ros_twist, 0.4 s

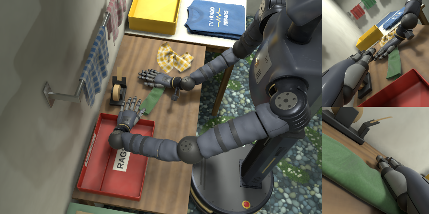R 527 -235 738, 43 -14 -89, 84 -29 45, 29, tips 53 104 74, 27 143 97, 4 153 102, -17 145 98, -40 123 85. L 583 71 883, -3 -37 -93, 8 92 -37, 30, tips 56 -104 74, 27 -144 97, 4 -153 102, -17 -144 98, -40 -123 85. Base. Camera 427 765 2099, 3 -54 -84, -99 -10 3

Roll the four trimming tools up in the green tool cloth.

right_twist: {linear: {x: 0.028, y: -0.006, z: 0.000}, angular: {x: 0.00, y: 0.00, z: 0.00}}
right_gripper: {position: 0.028}
right_thumb: {thumb_x: -0.003, thumb_y: 0.001, thumb_z: 0.000}
right_index: {index_x: 0.000, index_y: 0.000, index_z: 0.000}
right_middle: {middle_x: 0.000, middle_y: 0.000, middle_z: 0.000}
right_ring: {ring_x: 0.000, ring_y: 0.000, ring_z: 0.000}
right_little: {little_x: 0.000, little_y: 0.000, little_z: 0.000}
left_twist: {linear: {x: 0.000, y: 0.000, z: 0.000}, angular: {x: 0.00, y: 0.00, z: 0.00}}
left_gripper: {position: 0.030}
left_thumb: {thumb_x: 0.000, thumb_y: 0.000, thumb_z: 0.000}
left_index: {index_x: 0.000, index_y: 0.000, index_z: 0.000}
left_middle: {middle_x: 0.000, middle_y: 0.000, middle_z: 0.000}
left_ring: {ring_x: 0.000, ring_y: 0.000, ring_z: 0.000}
left_little: {little_x: 0.000, little_y: 0.000, little_z: 0.000}
cmd_vel: {linear: {x: 0.000, y: 0.000}, angular: {z: 0.000}}
